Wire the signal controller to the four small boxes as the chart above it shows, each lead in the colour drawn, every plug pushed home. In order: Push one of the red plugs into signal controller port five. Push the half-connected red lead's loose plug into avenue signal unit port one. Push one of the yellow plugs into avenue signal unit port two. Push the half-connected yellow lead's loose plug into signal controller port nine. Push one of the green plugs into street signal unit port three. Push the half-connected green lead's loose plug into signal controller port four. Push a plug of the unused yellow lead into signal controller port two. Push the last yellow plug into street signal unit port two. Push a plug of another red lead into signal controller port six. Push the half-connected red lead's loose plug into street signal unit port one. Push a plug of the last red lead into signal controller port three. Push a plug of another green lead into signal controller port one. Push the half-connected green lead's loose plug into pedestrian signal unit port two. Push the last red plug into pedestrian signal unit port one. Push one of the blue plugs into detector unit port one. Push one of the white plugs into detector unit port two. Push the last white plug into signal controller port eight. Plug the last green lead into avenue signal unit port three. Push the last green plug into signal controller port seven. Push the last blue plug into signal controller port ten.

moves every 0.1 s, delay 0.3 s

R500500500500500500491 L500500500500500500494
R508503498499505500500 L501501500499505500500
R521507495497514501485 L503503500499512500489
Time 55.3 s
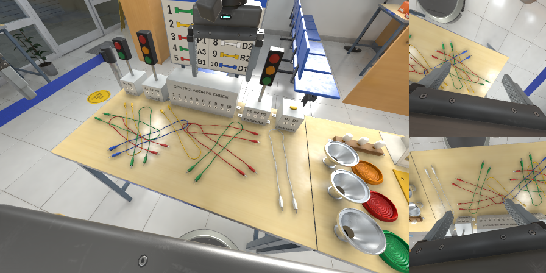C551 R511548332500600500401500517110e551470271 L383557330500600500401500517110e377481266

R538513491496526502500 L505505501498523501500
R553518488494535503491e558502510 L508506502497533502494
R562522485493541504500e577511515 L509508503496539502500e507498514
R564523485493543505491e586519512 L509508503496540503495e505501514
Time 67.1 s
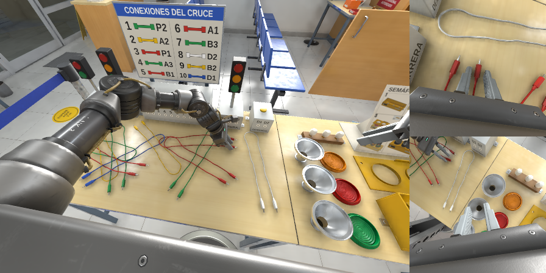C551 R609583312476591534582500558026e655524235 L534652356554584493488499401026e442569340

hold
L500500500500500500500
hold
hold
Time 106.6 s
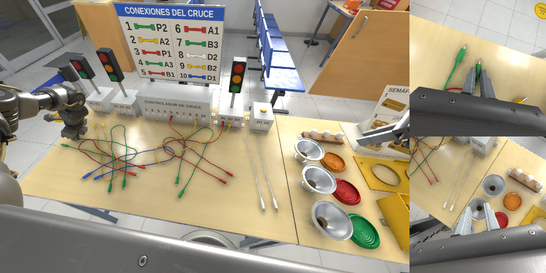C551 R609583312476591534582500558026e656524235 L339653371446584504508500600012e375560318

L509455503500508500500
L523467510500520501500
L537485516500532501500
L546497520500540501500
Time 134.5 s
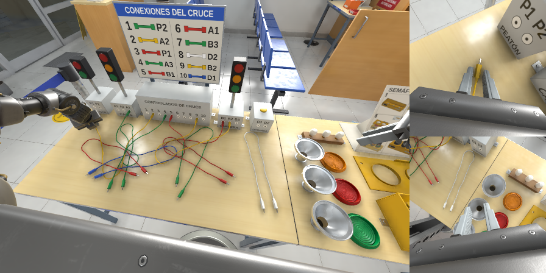C551 R609583312476591534582500558026e656524235 L354652393467584543579500561012e368559312

hold
hold
L500487500
L501473500500501500500
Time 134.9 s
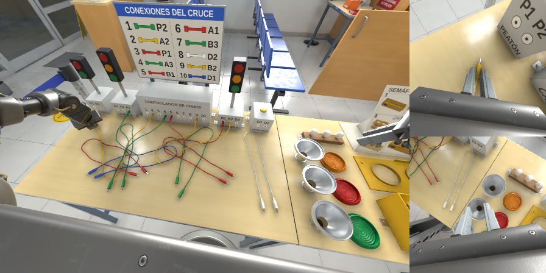C551 R609583312476591534582500558026e656524235 L354652393467584543579500561012e368559312

L505459500500503500500
L513456500500508500500
L531467501500521500500
L549484501500533500500
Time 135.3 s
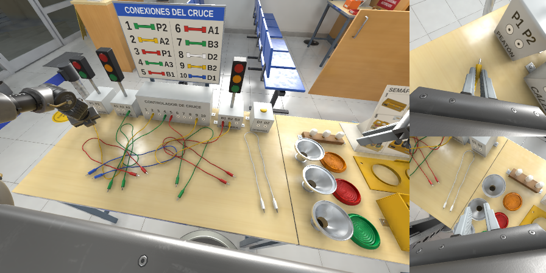C551 R609583312476591534582500558026e656524235 L355643393468584544581500559012e366554309

L559496501500540500500
L561500502500542500500e496497495
L554507508500537499500
L544515515500528499500
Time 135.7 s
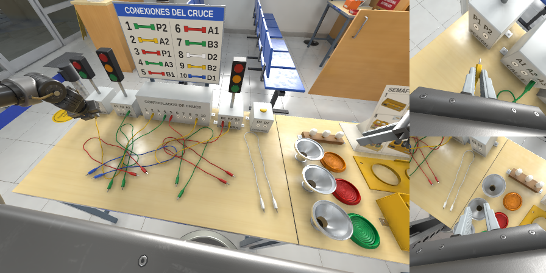C551 R609583312476591534582500558026e656524235 L368634393482584552595500531012e361550305

L527519517500516499500
L513517515
L503510509501502500500
hold
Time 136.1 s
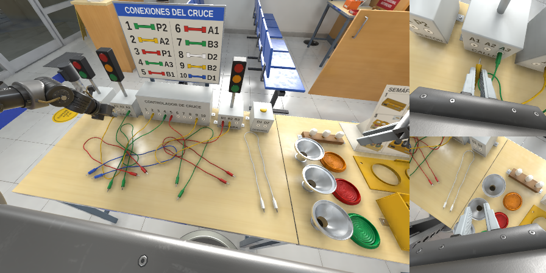C551 R609583312476591534582500558026e656524235 L389638398508584554599500485012e364551308

hold
hold
hold
L501500505
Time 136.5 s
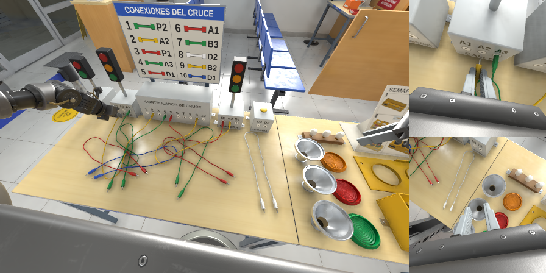C551 R609582312476591535582500558026e656524235 L390641400509583554599500483012e366553310

L502500509
L503500511
L502500510
L502500510
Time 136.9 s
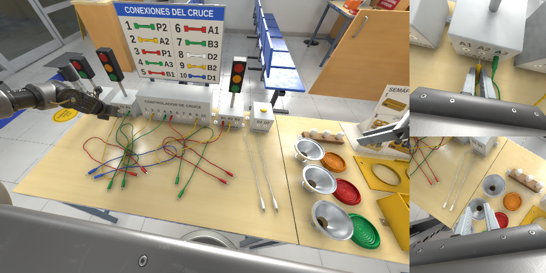C551 R609583312476591534582500558026e656524235 L390641402509583554598500483012e367553311

L501500510
L502500513500500500500
L502500514
L502500512
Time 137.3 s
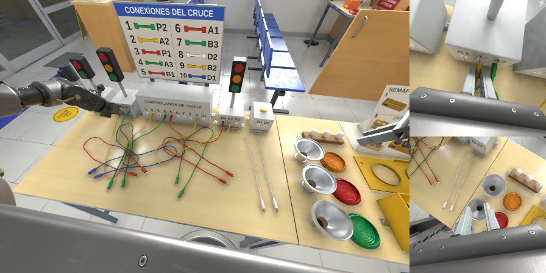C551 R609582313476591535582500558026e656524235 L391641405509584554598500483012e370553315

hold
L501500507
R500500501
L502500507
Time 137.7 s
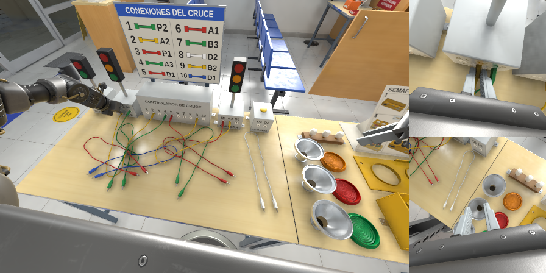C551 R609582313476591535582500558026e656524236 L391641408509584553598500483012e372554317

L501500505
L500500500
R500501502 L500500497
hold
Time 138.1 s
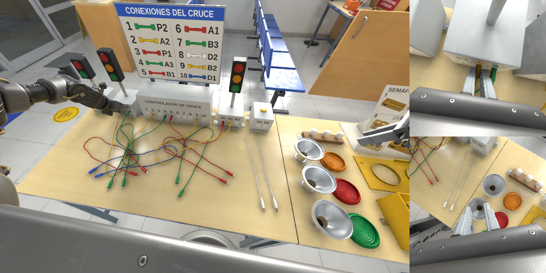C551 R609582313476591535582500558026e656524236 L391641408509584553599500483012e373554317

hold
hold
R500500500 L500499498500501499513
hold
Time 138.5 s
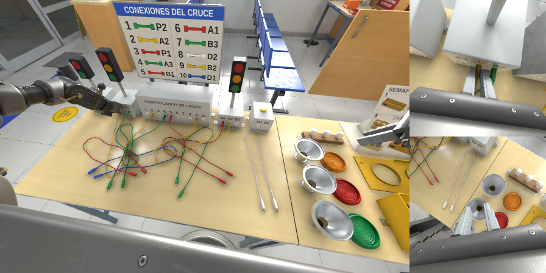C551 R609582312476591534582500558026e656524235 L391641407509583554599501483012e371554315

hold
hold
hold
L501500501
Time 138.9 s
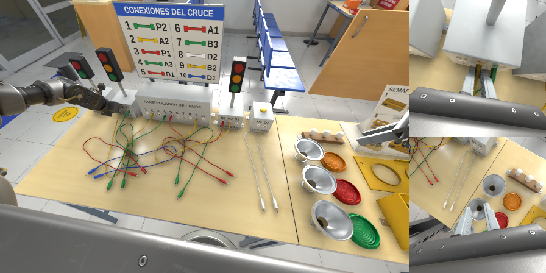C551 R609583312476591534582500558026e656524235 L391641406510583554598500483025e371554315

L501501501
hold
hold
hold
